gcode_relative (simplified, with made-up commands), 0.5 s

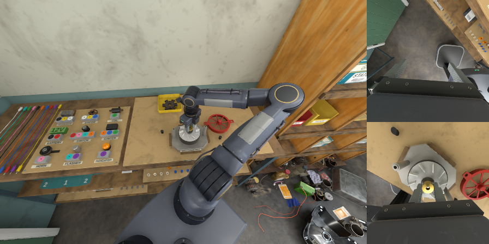R 320 -369 136, 1 0 -100, 7 -100 0, 29. L 325 440 327, 0 0 -100, 0 -100 0, 110. Base. Head -43 52. Camera 26 -51 739, 45 -42 -79, -68 -73 0

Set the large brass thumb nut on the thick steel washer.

T1 G91 G1 X-0.3 Y-0.3 Z-6.2 A0.0 B0.0 C-5.0 S0.8
T2 G91 G1 X-0.2 Y0.3 Z-0.1
